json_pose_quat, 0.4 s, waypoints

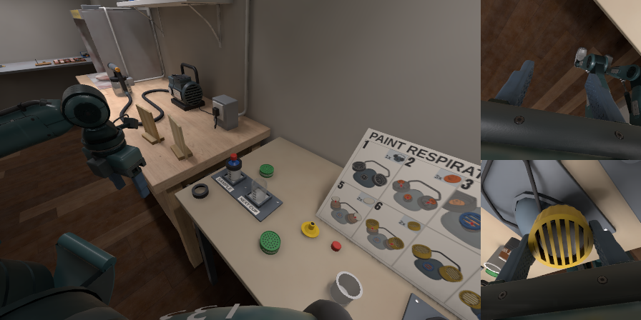R 207 -356 920, 16 34 -93, -81 -50 -32, 69. L 291 400 1017, 1 0 -100, 4 -100 0, 66. Base. Head 23 38. Camera 108 34 1352, 72 31 -62, 39 -92 0
{"right": {"position": [0.207, -0.356, 0.920], "rotation": [0.190, -0.865, 0.464, 0.009], "gripper": 0.069}, "left": {"position": [0.291, 0.400, 1.017], "rotation": [0.002, -1.000, -0.021, -0.007], "gripper": 0.066}, "base": [0.000, 0.000, 0.000], "head": [0.401, 0.672]}

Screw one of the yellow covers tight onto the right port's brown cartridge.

{"right": {"position": [0.207, -0.356, 0.919], "rotation": [0.168, -0.591, 0.784, 0.087], "gripper": 0.066}, "left": {"position": [0.292, 0.400, 1.017]}}
